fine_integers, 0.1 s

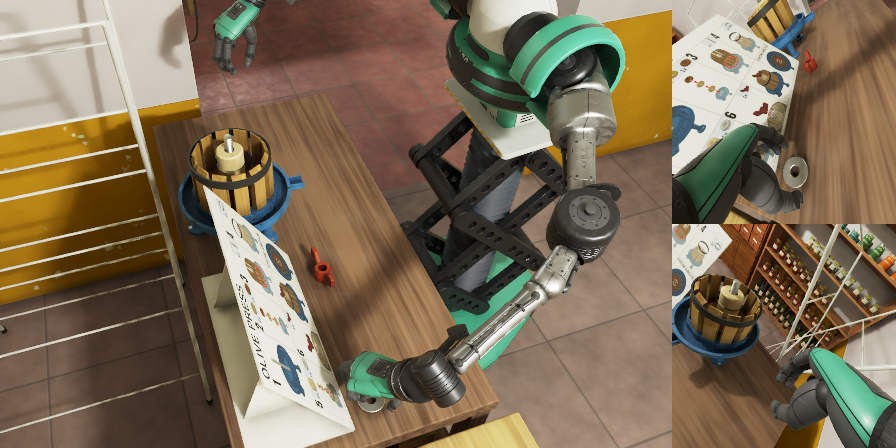R 539 -239 233, 0 1 -100, 94 34 0, 26, tips 15 26 124, 24 67 125, 6 67 125, -10 40 66, -21 39 60. L 507 499 37, 1 -2 -100, -55 83 -2, 62, tips 15 -8 124, 23 -85 126, 6 -85 126, -10 -40 66, -21 -39 60. Base. Camera 758 940 1018, -25 -63 -74, -94 34 2
53933,-23894,23305,-18026,-25669,-88,2595,1491,2635,12444,2353,6738,12530,577,6722,12495,-961,4041,6580,-2131,3858,5976,50713,49875,3740,-9022,30049,-284,6212,1493,-799,12441,2337,-8506,12551,620,-8517,12557,-951,-3990,6572,-2093,-3939,5959,0,0,0

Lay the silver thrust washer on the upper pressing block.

53950,-23900,23291,-18026,-25667,-85,2553,1505,2587,12441,2348,6709,12523,577,6692,12442,-976,4079,6497,-2109,3860,5990,50766,49824,2167,-9011,30059,-274,6237,1523,-817,12439,2332,-8500,12553,616,-8534,12560,-955,-3981,6570,-2066,-3942,5961,-1,-11,-2
